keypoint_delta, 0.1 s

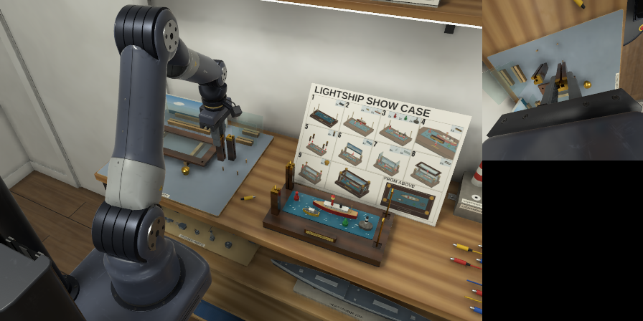R -112 741 950, 0 100 0, -45 0 -89, 20. Base. Camera 877, -4 66 75, 100 6 0

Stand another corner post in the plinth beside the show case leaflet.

R504452498490500482509500517 B500500500
